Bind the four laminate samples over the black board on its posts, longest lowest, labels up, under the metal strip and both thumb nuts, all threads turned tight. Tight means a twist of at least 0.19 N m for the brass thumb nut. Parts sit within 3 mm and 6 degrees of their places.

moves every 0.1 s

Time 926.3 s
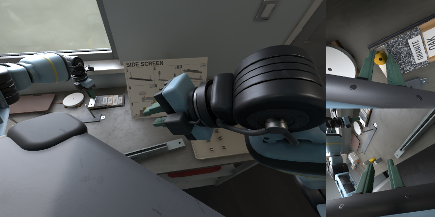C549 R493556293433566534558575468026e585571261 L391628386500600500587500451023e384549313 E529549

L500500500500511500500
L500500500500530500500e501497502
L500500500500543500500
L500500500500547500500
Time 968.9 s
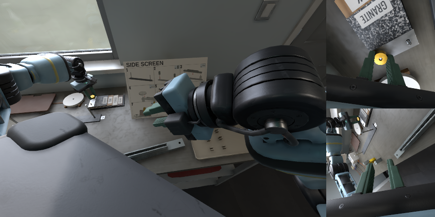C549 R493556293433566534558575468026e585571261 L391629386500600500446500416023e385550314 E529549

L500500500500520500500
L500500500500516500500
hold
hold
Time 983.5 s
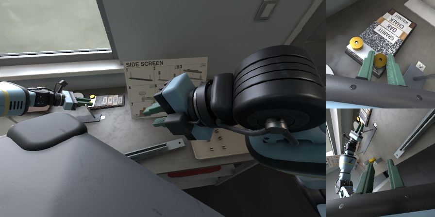C549 R493556293433566534558575468026e585571261 L395627372560564547562500421024e364544286 E529549

hold
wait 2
L501500500500500500515
hold
hold
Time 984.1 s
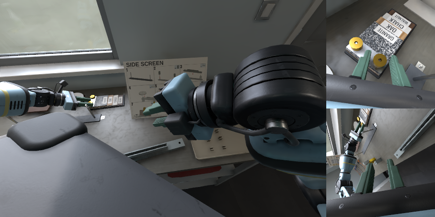C549 R493556293433566534558575468026e585571261 L395627373560564547562500421039e364544286 E529549

hold
L500501500499500502500
L500501500497500505500
L500501500494500508500
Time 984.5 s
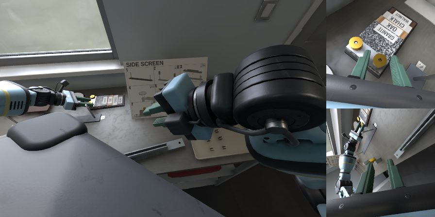C549 R493556293433566534558575468026e585571261 L395628373558567546562500421039e364544286 E529549

L500500499491500511500
L499501499489500513500
L499501499489500514500
L499501500489500514500
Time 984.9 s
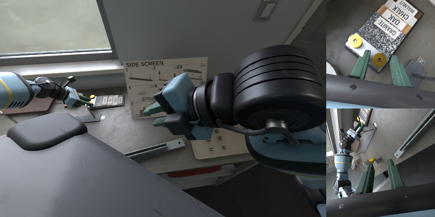C549 R493556293433566534558575468026e585571261 L395628372544583534561500421039e365542288 E529549

L499501500489500514500
L498501499489500514500
L499501499489500515500
L498501499489500515500
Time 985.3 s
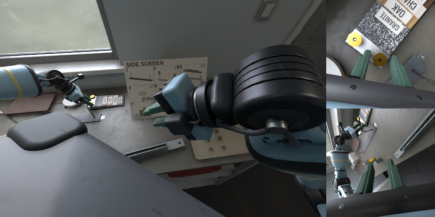C549 R493556293433566534558575468026e585571261 L395628372525595519561500421039e367543293 E529549

L498501499490500514500
L498501499490500514500
L499501499489500514500
L500500499491488510500
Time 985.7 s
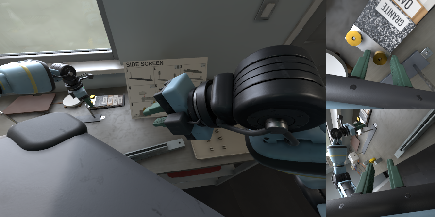C549 R493556293433566534558575468026e585571261 L394628372505600504561500421039e372547300 E529549

L499500499495469505500
L499500499498455501500
L500500500500450500500
L501501500500450500500
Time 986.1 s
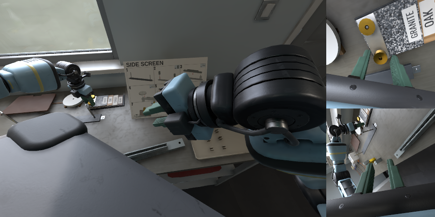C549 R493556293433566534558575468026e585571261 L394628371500600500595501468039e373548302 E529549

L501501500500451499500
L500500500500450499500
L499499500500451500500
L500500500500461500500
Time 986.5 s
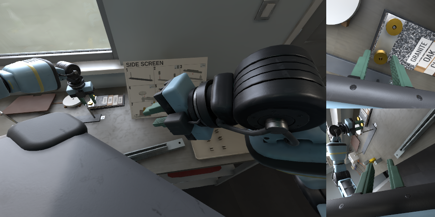C549 R493556293433566534558575468026e585571261 L394628371500600500591500541039e373548302 E529549

L501500500500481500500
hold
L500500500
hold
L500500501
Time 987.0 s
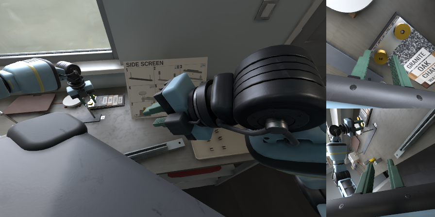C549 R493556293433566534558575468026e585571261 L394628371500600500583500555039e373548302 E529549

hold
L500499501500500500473
hold
hold
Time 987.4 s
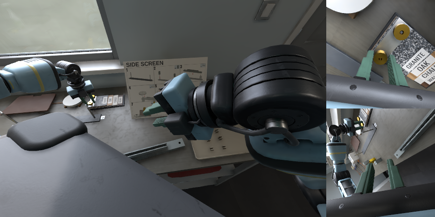C549 R493556293433566534558575468026e585571261 L394628372500600500583500555025e373548302 E529549

hold
hold
hold
L500500501500512500500
L500501501500532500500
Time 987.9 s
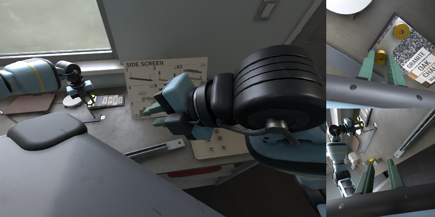C549 R493556293433566534558575468026e585571261 L394628372500600500587500550024e373548302 E529549

L500501501501545500500
L500501500501550500500
L500501500500550500500
L500501500500550501500
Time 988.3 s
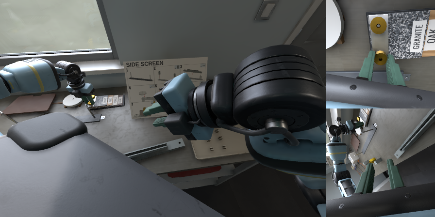C549 R493556293433566534558575468026e585571261 L394628372500600500598500480023e373549302 E529549

L500501500500550501500
L500501500500551501500
L500501500500551501500e500497501
L500501500500550501500
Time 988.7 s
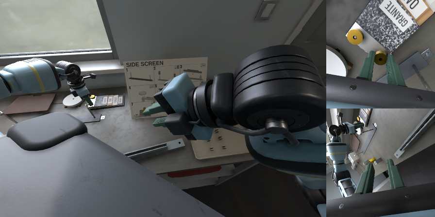C549 R493556293433566534558575468026e585571261 L394628372500600500557500418023e373548302 E529549

L500501500500550501500
L500501500500551501500
L500501500500550501500
L500501500500550500500
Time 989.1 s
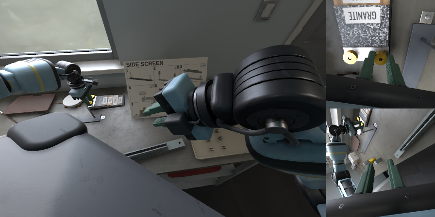C549 R493556293433566534558575468026e585571261 L394628372500600500485500401023e373548302 E529549

L500501500500550500500
L500501500500551501500
L500501500500551501500
L500501500500551500500
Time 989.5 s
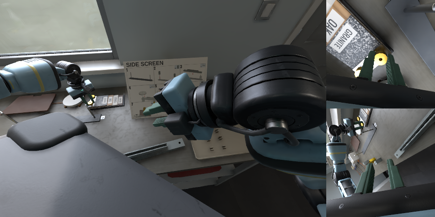C549 R493556293433566534558575468026e585571261 L394628372500600500421500438023e373548302 E529549

L500501500500550500500
L500501500500550501500
L500501500500539501500
L500501500500519500500
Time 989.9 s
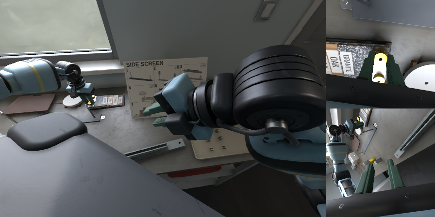C549 R493556293433566534558575468026e585571261 L394628372500600500400500503023e373549302 E529549

hold
hold
L500501500500499500511
hold
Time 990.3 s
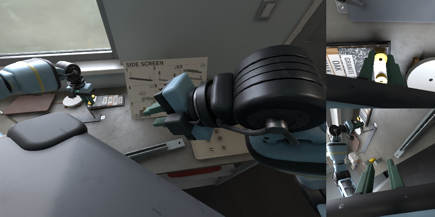C549 R493556293433566534558575468026e585571261 L394628372500600500400500508027e373549302 E529549

hold
hold
L500499500500496500500
L500499500500478500500
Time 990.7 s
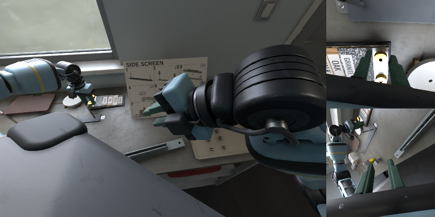C549 R493556293433566534558575468026e585571261 L394628372500600500400500505034e373549302 E529549

L500500501500458500500
L500500500500448500500
L500500500500446500500
L500500500500445500500e500496501
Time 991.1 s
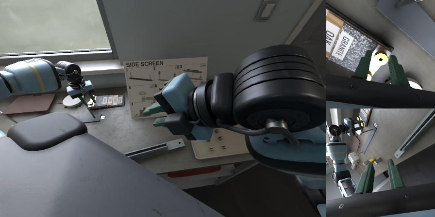C549 R493556293433566534558575468026e585571261 L394628372499600500421500439034e373549302 E529549

L500500500500446499500
L500499501501446499500
L499501499500446500500
L500500499500446500500
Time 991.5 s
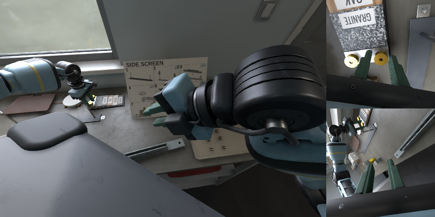C549 R493556293433566534558575468026e585571261 L394628372500600500491500400034e373548302 E529549

L500500500500446500500
L500500500500446499500
L500500500500446499500
L500500500500446500500
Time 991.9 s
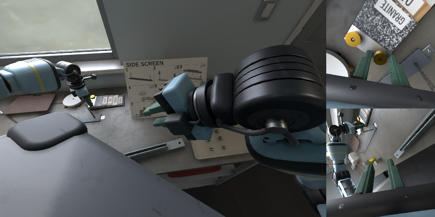C549 R493556293433566534558575468026e585571261 L394628372500600500566500425034e373548302 E529549

L500500500500446500500
L500500500500446500500
L500500500500446500500
L500500500500446499500
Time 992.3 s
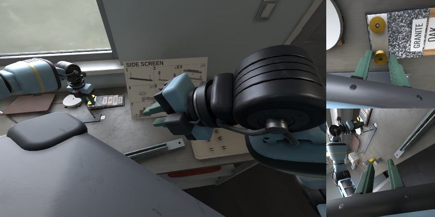C549 R493556293433566534558575468026e585571261 L394628372499600500600501497034e373548302 E529549

L500500500500446499500
L500500500500446500500
L500500500500446500500
L500500501500447500500
